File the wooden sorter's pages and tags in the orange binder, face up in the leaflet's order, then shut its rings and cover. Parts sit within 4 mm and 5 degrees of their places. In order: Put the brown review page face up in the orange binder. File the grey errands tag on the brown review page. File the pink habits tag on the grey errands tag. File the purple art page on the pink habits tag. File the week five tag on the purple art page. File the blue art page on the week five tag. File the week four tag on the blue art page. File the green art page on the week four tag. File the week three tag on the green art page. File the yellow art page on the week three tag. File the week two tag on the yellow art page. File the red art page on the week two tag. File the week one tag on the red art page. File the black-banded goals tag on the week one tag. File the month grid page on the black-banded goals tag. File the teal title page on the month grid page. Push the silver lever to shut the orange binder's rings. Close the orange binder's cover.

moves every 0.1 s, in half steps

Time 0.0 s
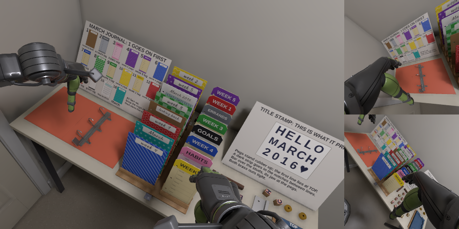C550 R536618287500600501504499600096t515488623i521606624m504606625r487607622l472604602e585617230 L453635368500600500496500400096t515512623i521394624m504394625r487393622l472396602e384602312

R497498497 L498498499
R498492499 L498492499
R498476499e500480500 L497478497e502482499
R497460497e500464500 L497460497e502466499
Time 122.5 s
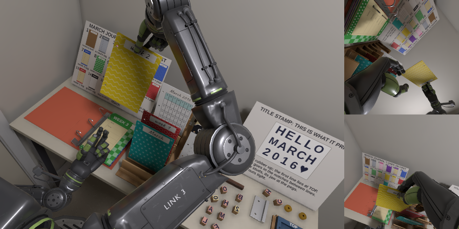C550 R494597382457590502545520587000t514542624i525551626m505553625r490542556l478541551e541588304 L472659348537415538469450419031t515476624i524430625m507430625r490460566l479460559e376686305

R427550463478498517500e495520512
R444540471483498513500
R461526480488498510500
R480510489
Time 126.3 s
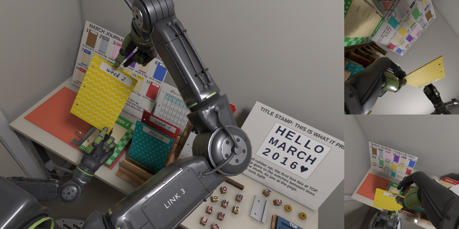C550 R487604375450586491542533585018t515530624i524564626m506563625r490540561l479539555e541591305 L476662354535413535473455415000t515461623i524451625m506449624r490459557l478459552e383686310

R568516453501498489500i499499500r500500503l500500502 L498526486468502503500
R571534444502498487500r500500502l501500502 L500522487464500504500r500499499
R571542442502496487500r500500502 L499520490466500506500
R567544445502496485500r500500502e543524427 L500518492466502504500e498500459
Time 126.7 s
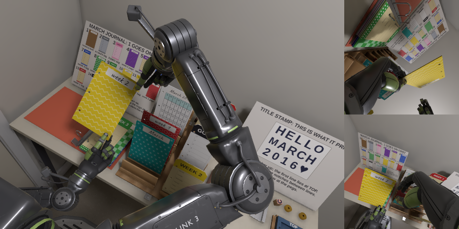C550 R503612362458591492543527586016t515531624i523562625m506562625r490540563l479539557e551597292 L477668353538427556474433430000t515461623i524451625m506449624r490458556l478458551e382686300

R565544446502496485500r500500502l500500502e538520424 L498520492464502504500e500498458
R565544446500496487500r500500502 L498520492464502504500
R565546444500498487500l500500502 L500518492466500504500
R567546443502498485500 L500518492466500504500e509494466
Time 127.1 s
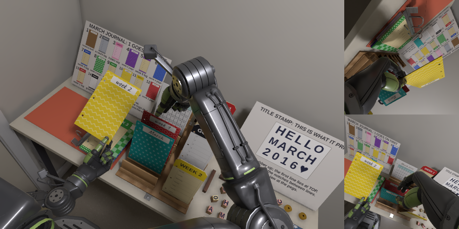C550 R519623350468594492544522587016t515531624i523562625m506562625r490540566l479539559e558602274 L477673351541446573477416451000t515461623i524451625m506449624r490458556l478458551e382685290

R567544443502496485500 L498518492466502504500e506498486
R565544446502496487500 L498518494466502506500e506500500
R565544446502498487500 L498518494466502506500e509502510
R565544444502498487500 L500518494464500504500e513502515
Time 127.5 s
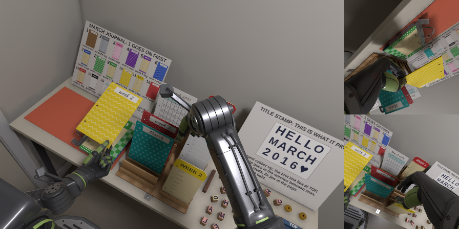C550 R534633338478597494544516588016t515531624i523562625m506562625r490540566l479539559e561606254 L477679351544469584480405475000t515461623i524451625m506449624r490457556l478458551e383685289

R563548446502496487500 L500520494464500504500e514502521
R562552449502496487500 L500516494466502504500e515502523
R547548459501498489500 L500524494466502504500e514504525
R521534479 L501534496466502504500e511502530
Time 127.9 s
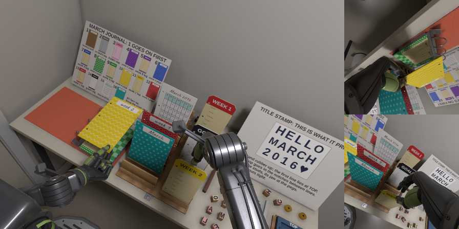C550 R546644328486599495543511589016t515531624i523562625m506562625r490540566l479539559e559607236 L478685349545494589484401501000t515461623i524451625m506449624r490457556l478458551e386686294

R503520495 L499538498474500503500e505502530
R499510502 L498530501488500501500i493520490m498514492e499502525
L498522501496500501500e494502516
R498500501 L498512499
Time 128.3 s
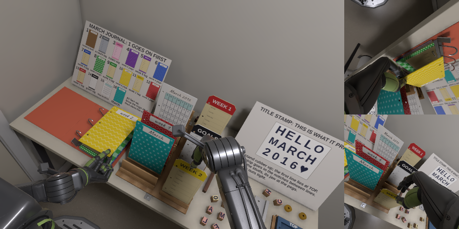C550 R547647328486599495543511589016t515531624i523562625m506562625r490540566l479539559e558608235 L478692349545503589485402510000t515461623i525451625m507449624r490458556l478458551e385686299

R498498499
hold
L498498501
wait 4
L498498501
hold
hold
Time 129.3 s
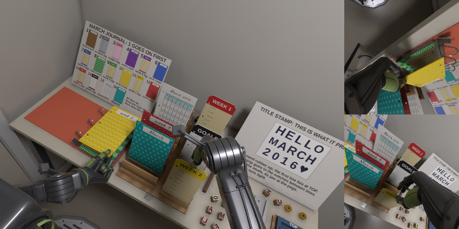C550 R547647328486599495544511589016t515531624i523562625m506562625r490540566l479539559e558608235 L478692349545503589485402510000t515461624i525451625m507449624r490458556l478458551e385686299

R497508497 L496502501499500496500
R496518495 L497506503500500492500
R496522495 L494508502499498490500
R496522495 L494508502499498490500
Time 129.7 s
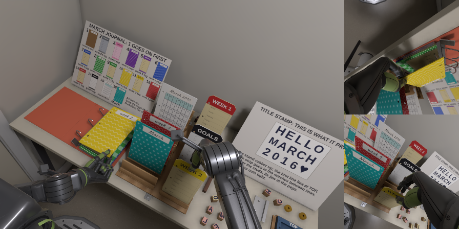C550 R547651327486599495544511589016t515531624i523562625m506562625r490540566l479539559e558608234 L477694350545501590480403511000t515461624i525451625m507449624r490458556l478458551e383686299

R494522495 L496508501498498492500
R495518497 L496506501498500494500
R498508499 L498506501501500496500
L498508501
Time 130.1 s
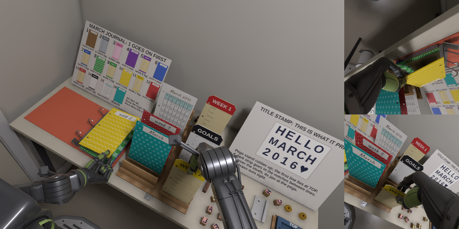C550 R546654327486599495544511589016t515531624i523562625m506562625r490540566l479539559e558608233 L477695350544500590476404511000t515461624i525451625m507449624r490458556l478458551e382686299

L498512501
L498512499
L496510499497500497500
L496506501496500493500
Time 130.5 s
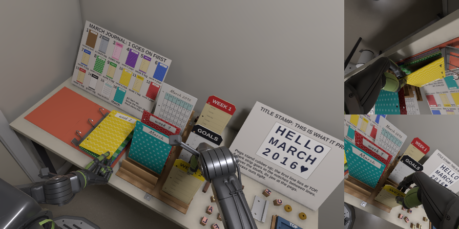C550 R546654327486599495544511589016t515531624i523562625m506562625r490540566l479539559e558608233 L477698350544500590474404513000t515461624i525451625m507449624r490457556l478458551e381686299

L497500503495500489500
L497498503494500487500
L496498501495500491500
L496498501499500496500
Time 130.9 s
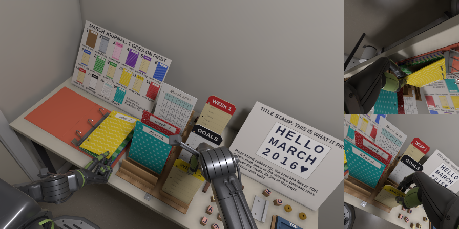C550 R546654327486599495544511589016t515531624i523562625m506562625r490540566l479539559e558608233 L477698350544500590468407516000t515461624i525451625m507449624r490457556l478458551e379686299

hold
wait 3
R498500501 L499500502
hold
hold
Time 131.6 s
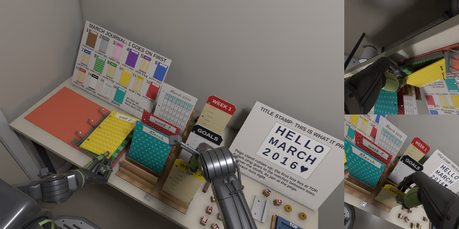C550 R546655327486599495544511589016t515531624i523562625m506562625r490540566l479539559e558608233 L477698350544500590467407516000t515461624i525451625m507449624r490457556l478458551e378686299

hold
R496500501t500505500i500495500m500496500 Lt503482493i496510495m498507496
R496504501502500499500 Lt499500500i500501500m500501500
Rt500505500i500495500m500496500 L495498497t500502500i500498501m500498500
Rt500505500i500495500m500496500 L493496490t500504500i501495501m501496500
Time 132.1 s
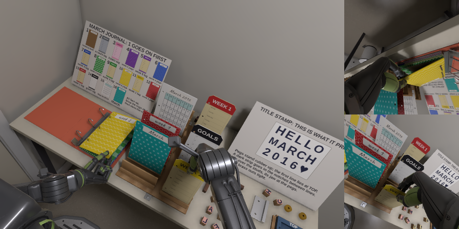C550 R546655327487599495544510589006t515536624i523557625m506558625r490540566l479539559e557608233 L476698350544500590467407516000t515464624i525450626m507448625r490458556l478458551e378686299

Rt500504500i500495500m500496500 L483492470t500509500i500487500m501489500r500501502l500501501e485498486
Rt500504500i500495500m500495500 L476482455t500517500i500478499m500482500r500503503l500502504e479496477
Rt500505500i500496500m500495500 L482460466502500499500t500511500i499483500m499486500r500502506l500501503
R498496499t500506498i499496499m500498499 L492440488506500500500t500505500i499491499r500501504l501502503
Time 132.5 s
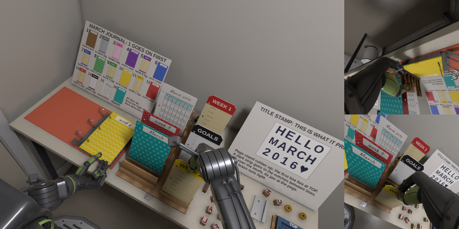C550 R546655327487599495544510589000t515539625i524553626m506553626r490540566l479539559e557608233 L473694343544499590467407515030t515477624i525431625m508432625r490460559l478460554e375685295

R498494501t502520491i497490495m500493495r500501498l500500498 L498440501516498499500i499499500m499498501r500500503l501501505
R499486504t504532483i496484492m499487491r500500497 L498450507529496500500r500500502
R500462508t505535480i496482490m499485490l501500497 L498462507535496500500r500500502
R503436510499500498500m498484491r500500497l501501497 L497470505535498500500r500500502
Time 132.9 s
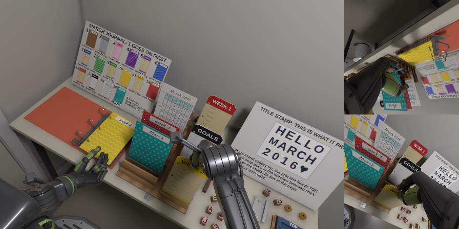C550 R547650328487599495544510589000t515542624i524552625m505553624r490540563l479539557e558608234 L473681344542480588467406494031t515476624i524430625m507430626r490460563l479461559e376685294

R504414513i493482491r500500497 L495474506535498498500r500500502e494502516
R505398517i496481491r500500497l500500498 L496474507535496498500r500500502e497502520
R498394523498500501500t505533482r500500497l500500498 L498474507535496500500
R486400529497500503500 L498474507535498500500
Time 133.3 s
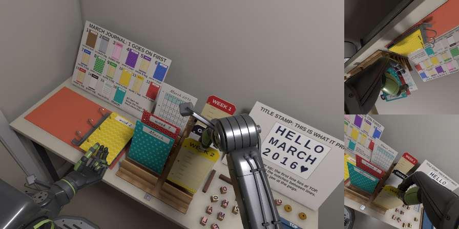C550 R547628332487599495544511589000t515542624i524552625m507553624r491540559l479540554e560606242 L472675345541457580467411469031t515476624i524430625m507430626r490460565l479461559e375686297

R460422541493500506500r500501497l500501498e507478581 L498474507535498500500
R434442553492500509500 L498472507535498500500
R417462559491500511500 L496474509535498500500
R412474561489500514500r499501499l500501499 L496474509535496498500
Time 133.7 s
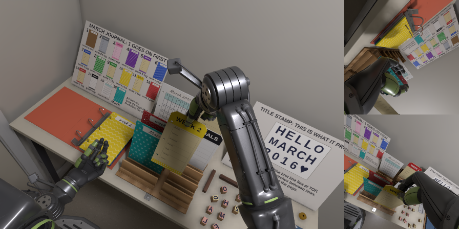C550 R533617343479597489542520589000t515542624i524552625m507553624r491541557l479540552e560601262 L472668346539436566467423445031t515476624i524430625m507430626r490460566l479461559e375686303

R412480561489500514500 L496472507535496498500
R411478559489500512500 L498472507535498500500
R410478557489500512500r500501499l500501499e465474594 L496472507535498500500
R409478558491500513500e459472587 L496472507534496501500
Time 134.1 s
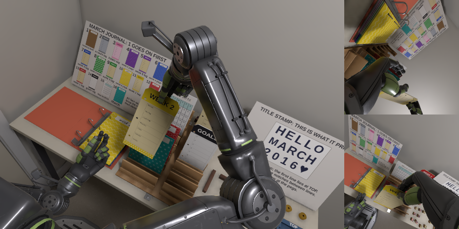C550 R514613357470593480540531586000t515542624i524552625m507553624r490542556l478542551e554597285 L472662348537421548468440426031t515476624i524430625m507430626r490460566l479461559e376685309

R409480558491500513500 L495476506527498500500
R410480557489500514500 L497484503520498498500
R410480557489498514500 L498490501
R414480556491498511500
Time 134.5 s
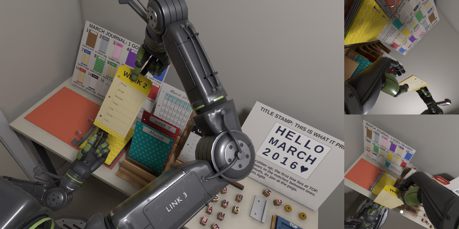C550 R494608370461588472535542584000t515542624i524552625m507553624r490542556l478542551e543592303 L472659348536415539469450419031t515476624i524430625m507430626r490460566l479461559e376685314

R433484542494500508500 L498498499500500500500
R455490525495502506500
R478494511
R494496500501500502500
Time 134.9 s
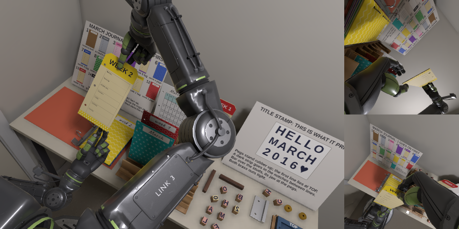C550 R486606375458585470534546582000t515542624i524552625m507553624r490542556l478542551e534590312 L472659348537415539469450419031t515476624i524430625m507430626r490460566l479461559e376685314

hold
hold
Rt506533482r500501500
hold
L498496499
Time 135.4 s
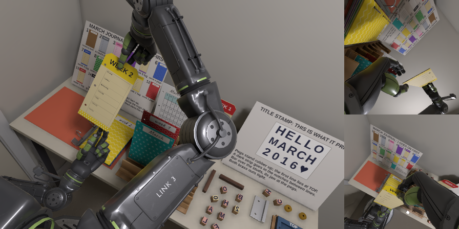C550 R486606375457585470534546582000t516542624i524552625m507553624r490543556l478542551e535590312 L472659348537415539469450419031t515476624i524430625m507430626r490460566l479461559e376685314

hold
hold
hold
L506490498501498502500t500495500i500505500m500506500
L511482503499496504500e515500502
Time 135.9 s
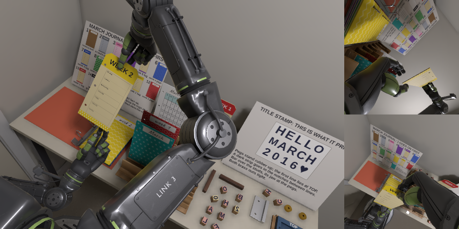C550 R486606375457585470534546582000t516542624i524552625m507553624r490543556l478542551e535590312 L472658348537416539470450419030t515476624i524431625m507431626r490460566l479461559e377685313

L515472508499496504500i500505500m500506500
L514468513499496502500t500496500i500505500m500506500
L509472510i500505500m500506500
L504482505t500496500i500506500m500506500
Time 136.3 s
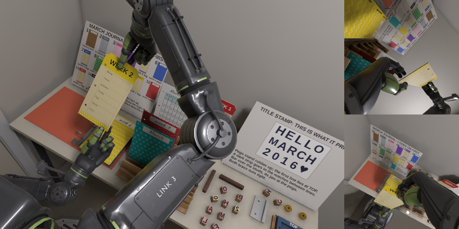C550 R486606375457585470534546582000t516542624i524552625m507553624r490543556l478542551e535590312 L476652350538417541473448419016t515470624i524438626m507439626r490460566l479461559e381685314

R497498497 L501492502t500496500i500506500m500506500
L500496500t500496500i500506500m500506500
Lt500496500i500506499m500506499
L498498499501500502500t500496500i500506499m500505499
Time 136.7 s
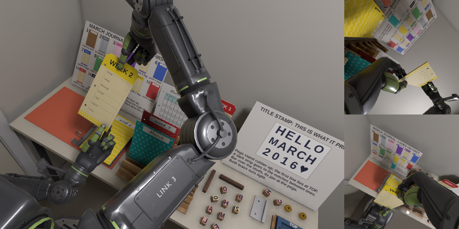C550 R486606375457585470534546582000t516542624i524552625m507553624r490543556l478542551e535590312 L476652351538417541473448419005t515466624i524445626m507447626r490460566l479461559e381685314

L498498499t500496500i500505500
Lt500496500
Lt500494498i499502499m499503499
Lt502480492i497508496m499510495r500499498l500499498
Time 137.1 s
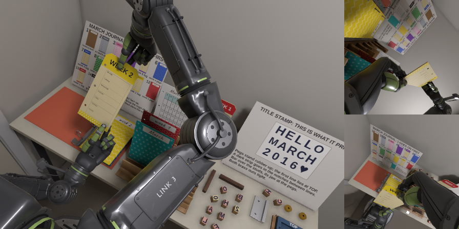C550 R486606375457585470534546582000t516542624i524552625m507553624r490543556l478542551e535590312 L476652351538417541474448419000t515463625i524449626m507449625r490460566l479461559e381685314

Lt504469484i496514492m498516490r500500497l501500497
Lt505466482i496516491m498517489l501500497
Lt505466482i495517492m497518489r500500497l501499498
Li493516492r500500497l500500498
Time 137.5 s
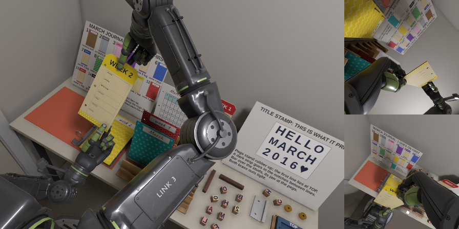C550 R486607375457585470534546582000t516542624i524552625m507553624r490543556l478542551e535590312 L476651351538417541474448419000t515460623i522449625m506450625r490460562l479461556e381685314

Ri494480490 Ll500500498
Li497517491r500500497l500500498
hold
Li494516492r500499497l500499498
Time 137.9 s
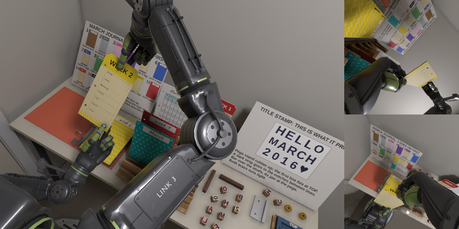C550 R486607375457585470534546582000t516542624i524552625m507553624r490543556l478542551e535590312 L476651351538417541474448419000t515461624i523450625m506450625r491460559l479460554e381685314

R498498499t503518493i497490496m499492496
R497500497t499500500i500499500m500499500 L497502497
R494504495t500498500i500502500m500502500 L494504495t504466482r499499499l500499499
R494506493t500497500i500504500m500504500 L494506495
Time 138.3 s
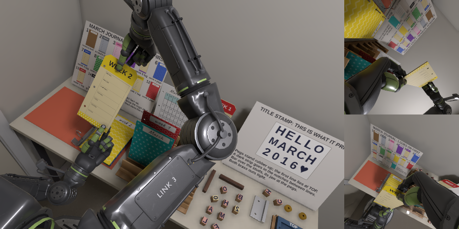C550 R486607375457585470534546582000t515539624i524553626m507554625r490543556l478542551e535591312 L476652351538417541473448419000t515461624i525450625m506450625r490459557l479459552e381685314

R499496498t500493500i501512501m500508500r500499502l500499501 L491512492
R508480506t500491500i500509500m500508500r500500504l501498505 L488522487498500499500r500499499l500499499
R524484503504500499500t500494500i500505499m499505500r500499504l500498503 L486532487488500501500
R546508495511502495500t500498500i499500499r500498507l501498506e533508470 L490534493476500503500
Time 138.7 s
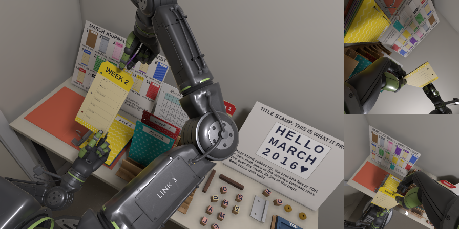C550 R490606375458586472534544583016t515531624i524562625m507562625r490542560l478540554e535590311 L473658349539420546474443422000t515461624i525450625m506450625r490458556l478458551e378685311

R562534484516504491500e553524451 L493534496468500503500
R564552477518504491500l501499504e557538444 L495530497466500504500
R562562476519504492500r500500502e555544438 L496528499466500504500
R561566474517504493500l500500501 L494528502464500504500
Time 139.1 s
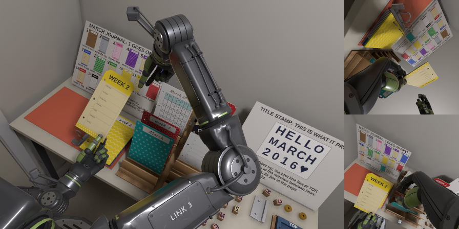C550 R504618371463592485539530587015t516532624i523562625m506562625r490540565l479539559e547597299 L473666349541436565476424440000t515461624i525450625m506450625r490458556l478458551e377686304

R559564474516504491500r500500501 L494528502463500502500e499498475
R557564475518504491500 L494528502465500502500
R556566477518502491500 L493528504466502504500
R552570479517502493500 L495528504464502504500
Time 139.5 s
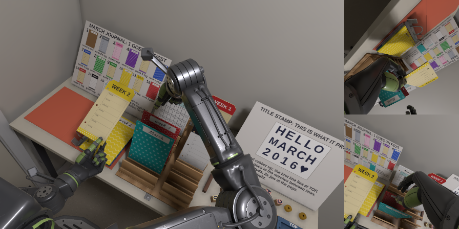C550 R518633366469595498543515589015t516532624i523562625m506562625r490540566l479539559e556607283 L472674351544457579479410463000t515461624i525450625m506450625r490458556l478458551e376686298

R537560483511502495500 L495526504464500504500
R516540489505502496500 L494526502466500504500
R501520498 L493528504466500504500
R498510501 L493528506466500504500
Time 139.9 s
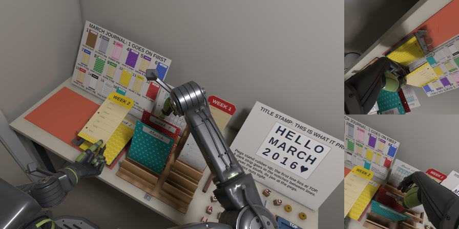C550 R522642365471596502544511589015t515532624i523562625m506562625r490540566l479539559e558612275 L471681352545481588482402488000t515461624i525450625m506450625r490458556l478458551e378686294

L493532504466502504500
R498500499 L494542502466502504500
L496542501473500502500e504502507
L498534501
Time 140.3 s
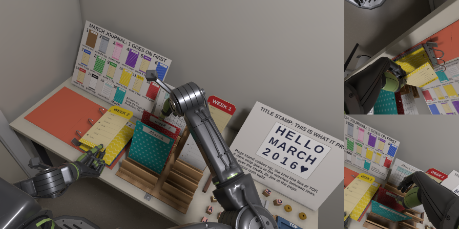C550 R522642365471596502544511589015t515532624i523562625m506562625r490540566l479539559e558612275 L471691353545502589484402510000t515461624i525450625m506450625r490458556l478458551e380686294

R498496499 L496522501496500501500
L496512501
hold
hold
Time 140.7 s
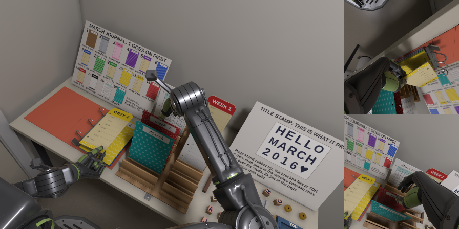C550 R522642365471596502544511589015t515532624i523562625m506562625r490540566l479539559e558612275 L471694353545503589485402511000t515461624i525450625m506450625r490458556l478458551e379686295

hold
R495508497 L496506501501502498500
R494518495 L492512502503502497500
R494524495 L490514503505502496500
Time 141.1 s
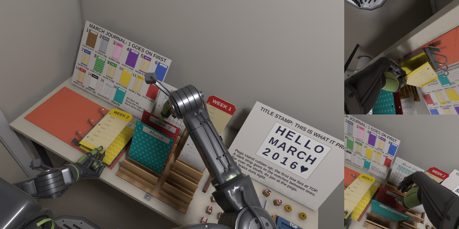C550 R522645365471596502544511589015t515532624i523562625m506562625r490540566l479539559e558613275 L470695353546501589484402510000t515461624i525450625m506450625r490458556l478458551e377686295

R494524495 L494510502
R494522495 L496510499t505466482i494517491r500499500
R496518495 L498510499499500498500
L496506499498500492500
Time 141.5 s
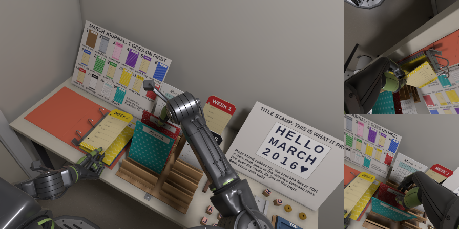C550 R521650364471596502544511589015t515532624i523562625m506562625r490540566l479539559e558615273 L469698354547500588482402509000t515461624i522450625m506450625r490457556l478458551e375686295

R497500497 L496500501494500485500
R496498499 L496498501490500480500
L497498503490500480500
L496498501494500487500
